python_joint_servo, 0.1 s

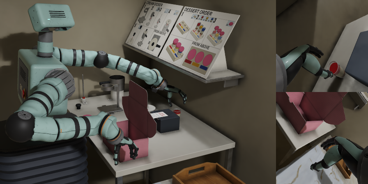R joints -61 60 41 142 83 -50 13, 223 -410 88, -1 0 -100, 97 23 -1, 64, tips 12 1 105, 18 77 105, 3 77 105. L joints 91 19 -97 39 96 -22 23, 721 -5 94, 24 -13 -96, -83 49 -27, 60, tips 12 -3 105, 18 -75 106, 3 -76 105. Torso joints 251. Base. Camera -258 -1478 765, 42 84 -33, 89 -45 1
right.servo_j([-1.067, 1.048, 0.708, 2.475, 1.447, -0.866, 0.234])
right.gripper.move(0.064)
right.move_thumb(0.012, 0.001, 0.105)
right.move_index(0.018, 0.077, 0.105)
right.move_middle(0.003, 0.077, 0.105)
left.servo_j([1.588, 0.334, -1.687, 0.686, 1.675, -0.379, 0.405])
left.gripper.move(0.060)
left.move_thumb(0.012, -0.003, 0.105)
left.move_index(0.018, -0.075, 0.106)
left.move_middle(0.003, -0.076, 0.105)
torso.move(0.251)
base.move(0.000, 0.000, 0.000)

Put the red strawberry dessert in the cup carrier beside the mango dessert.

right.servo_j([-1.066, 1.050, 0.707, 2.473, 1.448, -0.865, 0.233])
right.move_thumb(0.013, 0.001, 0.104)
left.servo_j([1.585, 0.326, -1.684, 0.675, 1.677, -0.378, 0.401])
left.move_middle(0.003, -0.075, 0.105)
